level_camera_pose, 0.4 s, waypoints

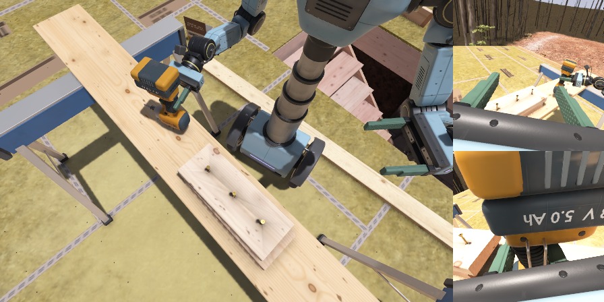R -164 613 430, -46 22 -86, -89 -8 46, 40. L 311 419 193, -100 7 -4, -4 7 100, 90. Camera 1586, 2 92 40, 100 -2 0
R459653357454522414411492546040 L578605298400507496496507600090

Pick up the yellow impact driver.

R459651357454520414411491546001
